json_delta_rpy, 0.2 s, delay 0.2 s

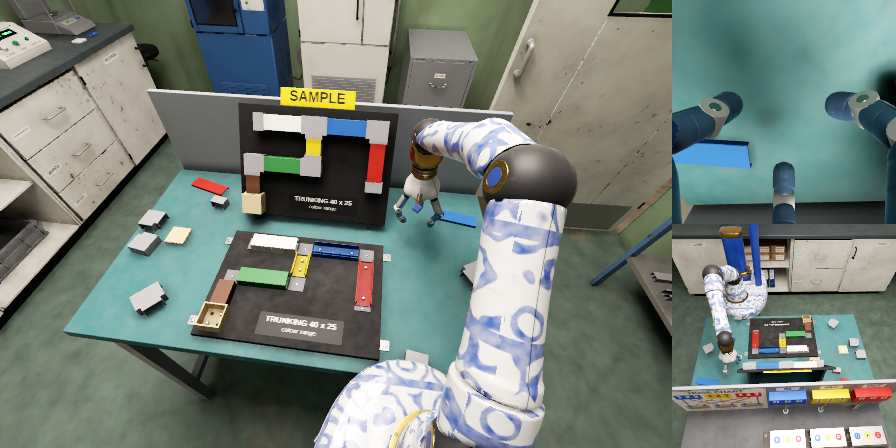R 611 4 934, 0 -10 -99, 66 75 -8, 65, tips 0 -41 147, 35 20 147, -35 20 146. Base. Camera 18 161 1553, 65 8 -76, 12 -99 0

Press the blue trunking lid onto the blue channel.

{"arm": {"position": {"x": 19.9, "y": -44.1, "z": -0.7}, "rotation": {"roll": -1.9, "pitch": 2.5, "yaw": 9.3}}}
